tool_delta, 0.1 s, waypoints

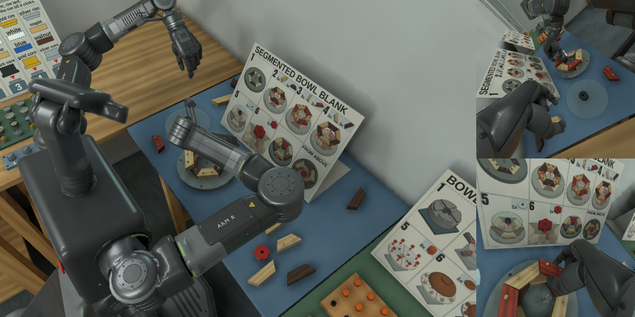R -47 865 690, -4 96 29, 99 1 10, 11, tips 15 29 124, 15 64 125, 7 45 62, -10 43 56, -22 42 51. L -175 766 957, 0 100 0, -59 0 81, 22, tips 15 -21 124, 15 -72 125, 6 -44 74, -10 -40 66, -21 -39 60. Base. Camera 931, -1 79 61, 100 1 0

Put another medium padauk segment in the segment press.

R498497505500500499489t501515495i502484495m500500500r500500500l500500500 L500500501500500498501t500500500i500500500m500500500r500500499l500500500 B500500500
